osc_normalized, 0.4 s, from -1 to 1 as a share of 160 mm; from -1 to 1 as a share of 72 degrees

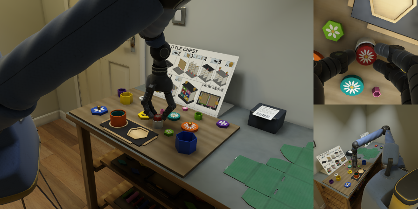R 643 -30 74, -1 1 -100, -68 73 1, 28, tips 0 -27 177, 15 23 178, -15 23 178. Base. Camera 300 -876 545, 33 84 -42, 93 -36 2

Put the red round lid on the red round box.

[0.002, -0.003, -0.030, 0.000, 0.000, 0.000, 0.64, 0.000, -0.028, 0.008, 0.000, 0.018, 0.006, 0.000, 0.019, 0.003, 0.000, 0.000, 0.000]
